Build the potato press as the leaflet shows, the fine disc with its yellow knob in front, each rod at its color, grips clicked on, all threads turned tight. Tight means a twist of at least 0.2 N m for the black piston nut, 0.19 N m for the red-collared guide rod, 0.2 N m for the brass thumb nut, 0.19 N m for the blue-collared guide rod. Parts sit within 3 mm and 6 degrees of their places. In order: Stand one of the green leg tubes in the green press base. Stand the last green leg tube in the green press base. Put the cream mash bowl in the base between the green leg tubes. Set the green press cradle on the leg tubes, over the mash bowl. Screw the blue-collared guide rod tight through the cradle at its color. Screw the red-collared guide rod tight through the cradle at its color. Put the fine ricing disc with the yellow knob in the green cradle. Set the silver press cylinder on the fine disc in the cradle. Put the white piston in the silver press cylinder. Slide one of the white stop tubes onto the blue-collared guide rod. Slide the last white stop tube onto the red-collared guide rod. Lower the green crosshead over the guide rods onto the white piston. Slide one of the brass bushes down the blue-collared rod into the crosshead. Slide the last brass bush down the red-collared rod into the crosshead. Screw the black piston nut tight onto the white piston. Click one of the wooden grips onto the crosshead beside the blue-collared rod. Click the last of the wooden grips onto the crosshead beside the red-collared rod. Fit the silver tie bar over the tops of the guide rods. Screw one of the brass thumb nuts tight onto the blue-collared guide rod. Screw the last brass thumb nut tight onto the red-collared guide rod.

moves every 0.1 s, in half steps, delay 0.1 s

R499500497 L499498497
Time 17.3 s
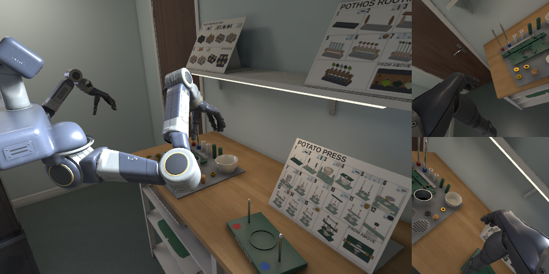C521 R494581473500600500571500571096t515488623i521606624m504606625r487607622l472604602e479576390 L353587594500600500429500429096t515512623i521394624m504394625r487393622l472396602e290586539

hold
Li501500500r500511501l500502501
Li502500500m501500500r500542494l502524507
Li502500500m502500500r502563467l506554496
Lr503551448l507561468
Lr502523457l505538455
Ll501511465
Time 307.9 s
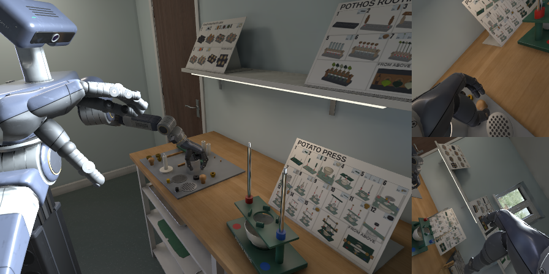C521 R469532337564571531527442577096t515488623i521606624m504606625r487607622l472604602e423585301 L474637512502600492402500480032t515477624i524430625m506430625r490460566l479461560e374581540

B488481560
B489485551
B492489538
B495493523
B498497509
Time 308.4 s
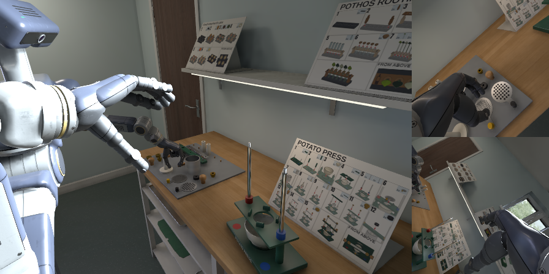C521 R477532345557571541513442580096t515488623i521606624m504606625r487607622l472604602e438585302 L453637519503600493407500463032t515477624i524430625m506430625r490460566l479461560e349581529

hold
hold
hold
hold
L496500499
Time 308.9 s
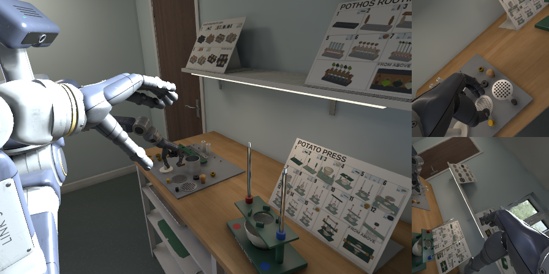C521 R477532346557571541513442581096t515488623i521606624m504606625r487607622l472604602e438585302 L453637519503600493407500463032t515477624i524430625m506430625r490460566l479461560e349581529

L495506503500498500500
L491514508502494501500i500499500
L482528515504488501500t500495499i500501500m500503499r500500499l500500499
L473540518506482502500t500499500m500501500r499500500l501500500
L465542516508480502500t500494499i500502500m500503499r500500499
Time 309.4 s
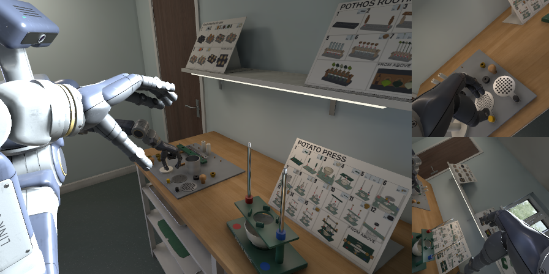C521 R477532346557571541513442581096t515488623i521606624m504606625r487607622l472604602e438585302 L449644522502600495411500455029t515475624i524431625m506431625r490460566l479461559e346586525

L465534512507480504500t500501501i500500501m500499501r500500501l500500501
L473522506505486504500m500499500e490512486
L483512501504492501500e496496499
L492504499502496501500
Lr500500499
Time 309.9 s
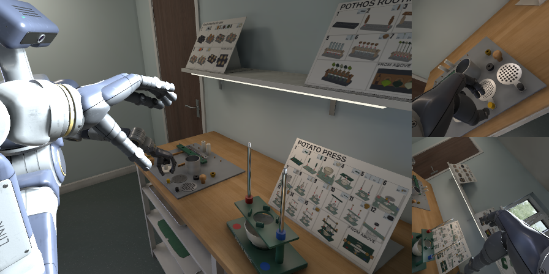C521 R477532346557571541513442581096t515488623i521606624m504606625r487607622l472604602e438585302 L443649524501600500417500445030t515476625i524430626m506431625r490460567l478461560e343589521

hold
hold
L496510499e503496503
L496522499e506494506
L497534501499500502500e510496509
L497542501e510504503
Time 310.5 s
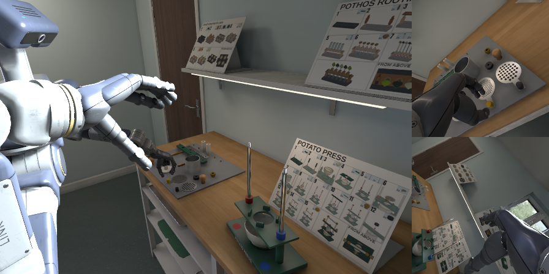C521 R477532346557571541513442581096t515488623i521606624m504606625r487607622l472604602e438585302 L443653524500600500416500445030t515476625i524430626m506431625r490460566l478461560e344588523

L498534499e506506500
L496522499e505500504
L496510499e503498503
L498502499
hold
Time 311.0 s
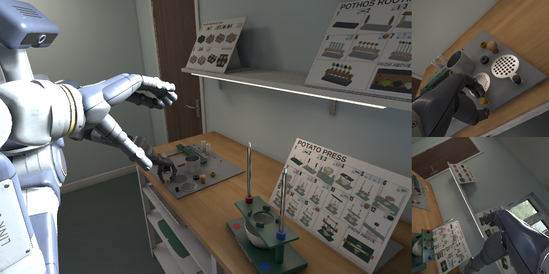C521 R477532346557571541513442581096t515488623i521606624m504606625r487607622l472604602e438585302 L443660524499600500416499445030t515476625i524430626m506431625r490460566l478461560e345589523

Lt500495499i500506499m500504500
Lt500494499i500507499
Lt500495500i500506500m500505500
Lt500497500i500504500m500505500
Lt500497500i500504500m500505500
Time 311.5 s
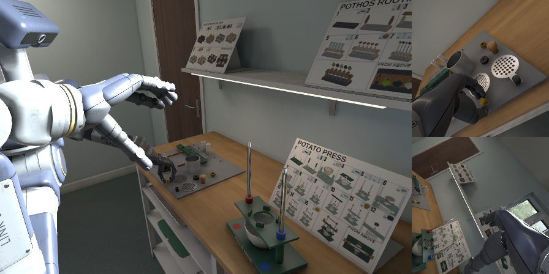C521 R477532346557571541513442581096t515488623i521606624m504606625r487607622l472604602e438585302 L443660524499600500416499445018t515470624i524438625m506436625r490460566l478461560e345589523

Lt500497500i500505500m500505500
Lt500497500i500505500m500505500
Lt500497500i499500500m500505500
Lt499498500i500499500m500505500
Lt500497499i500503499m500501499
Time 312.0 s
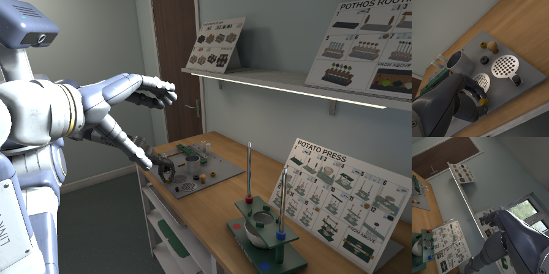C521 R477532346557571541513442581096t515488623i521606624m504606625r487607622l472604602e438585302 L443660524500600500416499445011t515467624i523441626m506442626r490460566l478461560e345589523

Lt501491497i499507498m500503497r500500498l501499498
Lr500500497
Lt501490497m500505498r500500497l501500497
L498492499t501489497i499506498r500500497l501500497
L498484499r500500497
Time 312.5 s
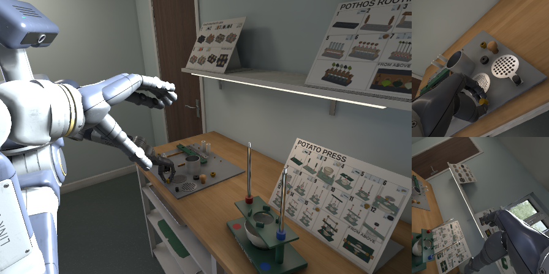C521 R477532346557571541513442581096t515488623i521606624m504606625r487607622l472604602e438585302 L443659524500600500416499445008t516466624i524442625m507443625r490460562l479461557e345589523

L497474501r500500497l500500498
L497468501r500500497l500500498
L498470499
L500478500t501488496i498508497m499507496r500499497l500499498
L498490499t501487495i498509497l500499498
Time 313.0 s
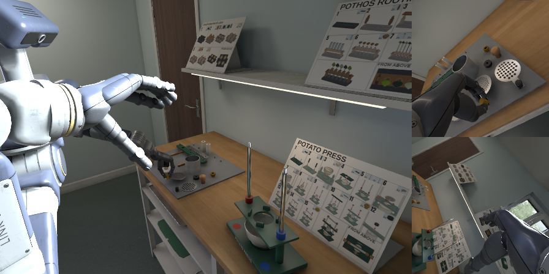C521 R477532346557571541513442581096t515488623i521606624m504606625r487607622l472604602e438585302 L443653524499600500417499445008t516465624i524442625m507442625r490460559l479460554e345585525

Lt501486495m499508496l500499498
Lr499499499
Ll500499499
L500496500r500498499
L505490497503502499500
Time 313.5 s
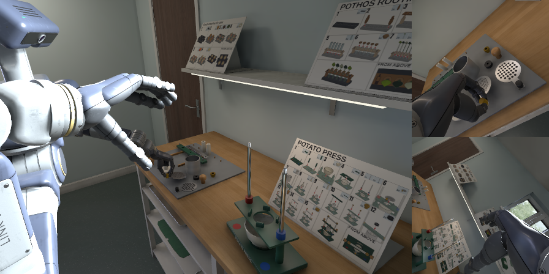C521 R477532346557571541513442581096t515488623i521606624m504606625r487607622l472604602e438585302 L443652524499600500417499445007t516465623i524442626m506443625r490458556l478458551e345585525

L515480494503504499500
L533470488501506498500
L556464478501510498500e556494529
L573462465501514496500e574494533
L580460455502518494500
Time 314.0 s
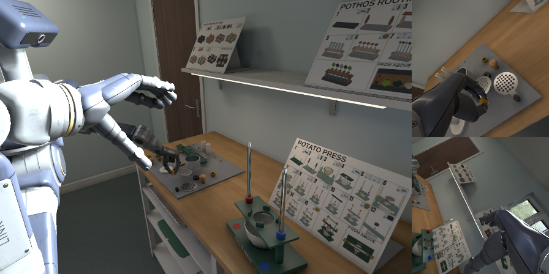C521 R477532346557571541513442581096t515488623i521606624m504606625r487607622l472604602e438585302 L455644519501600501412501452007t516465623i524442626m506443625r490457556l478458551e357584531

L578462443502518494500
L572462435502516494500
L566464427502516494500e588502508
L558466420502514494500e590500502
L550468413502512494500e588506495
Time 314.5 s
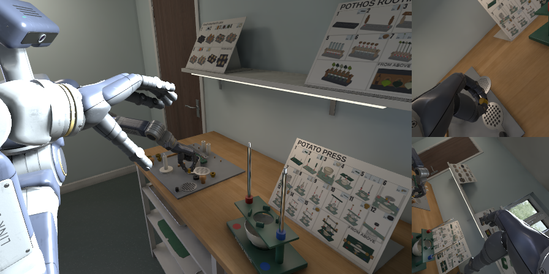C521 R477532346557571541513442581096t515488623i521606624m504606625r487607622l472604602e438585302 L475634500506600502406506466007t516465623i524442626m506443625r490457556l478458551e381584534

L543470407500510494500e587510486
L536472404500506494500i498510496m500507497e589510479
L526476401500504494500e590510470
L520478399e592510463
L518480399501500496500e595510453
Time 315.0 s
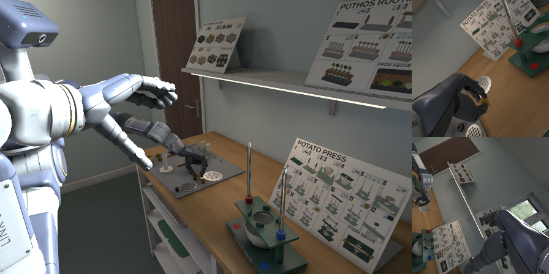C521 R477533346557571541513442581096t515488623i521606624m504606625r487607622l472604602e438585302 L485627473510599502405510472007t515465623i524443625m506443625r490457556l478458551e406587527

L518484399501500496500e595508443
L519484397501498496500e591504433
L521486397499496496500e588500424
L527490399e582498417
L534494402501498496500e575494413
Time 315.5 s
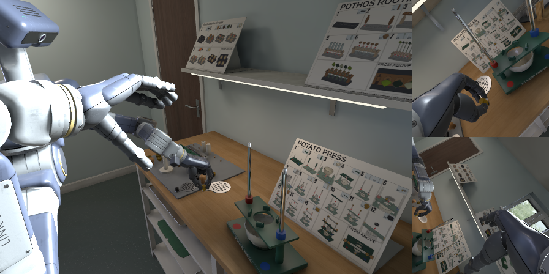C521 R477533345557571541513442581096t515488623i521606624m504606625r487607622l472604602e438585302 L491624447513599502405513470007t515465623i524443625m506443625r490457556l478458551e427588512

L541494406501496496500e568488409
L553496414e556486411
L565500423499498497500e545484414
L576502434e537480419
L583504447499500496500e529480425
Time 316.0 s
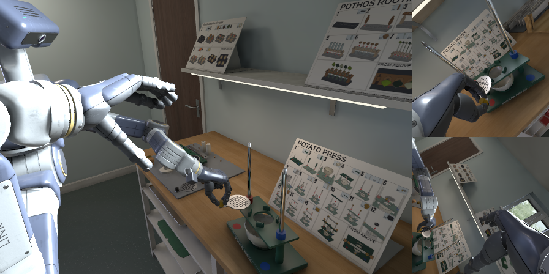C521 R477533345557571541513442581096t515488623i521606624m504606625r487607622l472604602e438585302 L509624421514599504407514467007t515465623i524443625m506443625r490457556l478458551e446583483

L577504464e521482437
L562506478e514486452
L537512489e505496472
L515518499e501504485
L503512503
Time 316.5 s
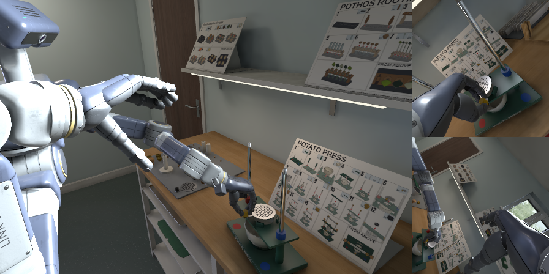C521 R477533345557571541513442580096t515488623i521606624m504606625r487607622l472604602e438585302 L524628414515599503407515467007t515465623i524443625m506443625r490457556l478458551e449581472

hold
hold
hold
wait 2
L499496504
L498496506
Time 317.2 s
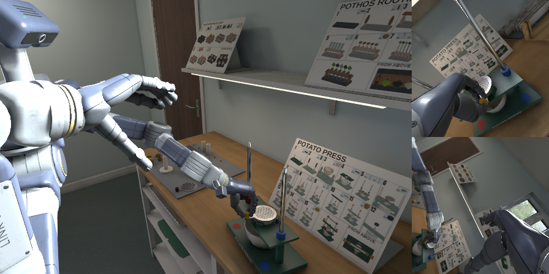C521 R477533345557571541513442580096t515488623i521606624m504606625r487607622l472604602e438585302 L524628414515599503407516468007t515465623i524443625m506443625r490457556l478458551e449581472

hold
hold
hold
L496500501
L495502503503498499500
L497504503t501488496i498510496
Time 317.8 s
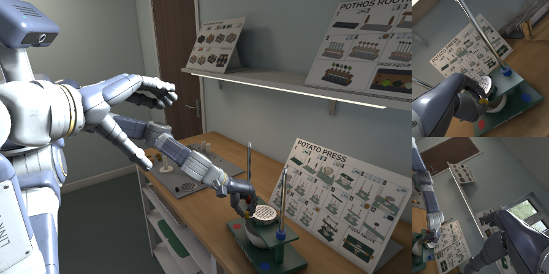C521 R477533345557571541513442581096t515488623i521606624m504606625r487607622l472604602e438585302 L524629415516599504407516467007t515465623i524443625m506443625r490457556l478458551e449581472

L497504501503498499500
L497504501
L496504501
L496504501
L497504501
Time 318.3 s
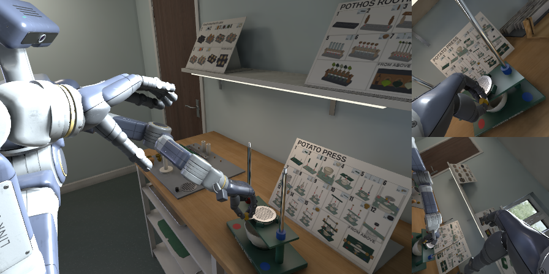C521 R477533345557571541513442581096t515488623i521606624m504606625r487607622l472604602e438585302 L524630415516599505407517466007t515465623i524443625m506443625r490457556l478458551e449582471

L497504501
L497506501
L497508501
L497508501
L497506501
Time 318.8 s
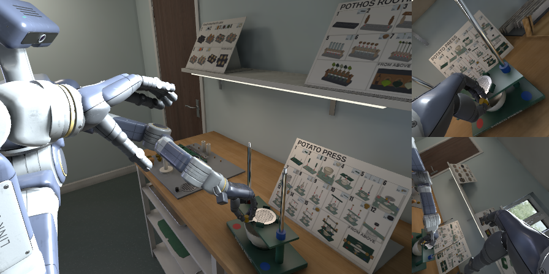C521 R477533345557571541513442581096t515488623i521606624m504606625r487607622l472604602e438585302 L524633415516599505407517466007t515465623i524443625m506443625r490457556l478458551e448583470

L496504501
hold
hold
hold
L497500501t501494498i499505498m500504498
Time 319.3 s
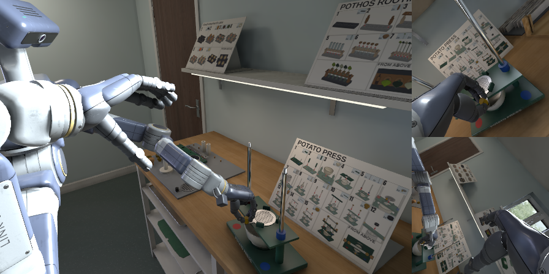C521 R477533345557571541513442581096t515488623i521606624m504606625r487607622l472604602e438585302 L524634415516599505407517466007t515465623i524443625m506443625r490457556l478458551e448584470

Lt500499500i500501500m500501500
Lt500501500i500498500m500498500
Lt500502500i500497500m500497500
Lt500503500i500496500m500496500
Lt500507500i500492500m500492500r500501502l500501501
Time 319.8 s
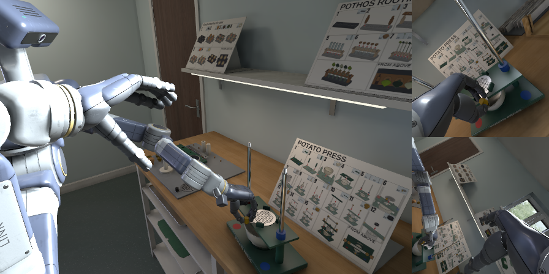C521 R477533345557571541513442581096t515488623i521606624m504606625r487607622l472604602e438585302 L524634415516599505407517466013t515468624i524440625m506440625r490457556l478458551e448584470

L497498503r500503503l500500503
Lt500504500i499495500r500502506l500501503
Lr500501504l501502506
L497498501t500500501r500500503
L495492503r500500502l500500503
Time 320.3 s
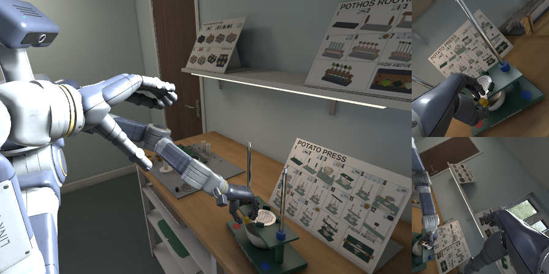C521 R477533345557571541513442581096t515488623i521606624m504606625r487607622l472604602e438585302 L524634415516599505407517466026t515474624i524433625m506433625r490460562l479461557e448584470

L492482504r500500502l500500502
L480476517t500502500i500499500m500498500r500500502
L461474536499500502500r500500502e495498549
L444480555499500504500t500508500i500493500m500492500r500500502e486504569
L435488571499500504500i500493500e473514582
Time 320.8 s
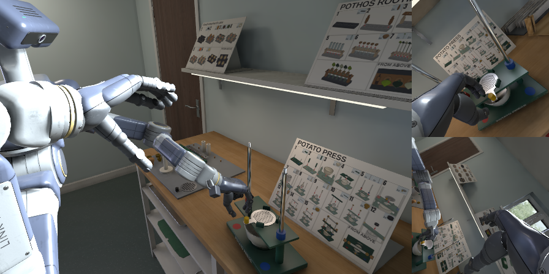C521 R477533345557571541513442580096t515488623i521606624m504606625r487607622l472604602e438585302 L518629420515599505407516467029t515475625i523432625m506431625r490460565l479461559e447583477

L433496581498500506500t500506500i500493500m500494500e463516587
L438502587498502506500t500507500i500493500m500493500e452518588
L443506591t500506500i500494500e445518585
L448506594501500504500t500509500i500492500m500492500e440516581
L452506596500500506500t500505500i500495500m500495500e435512577
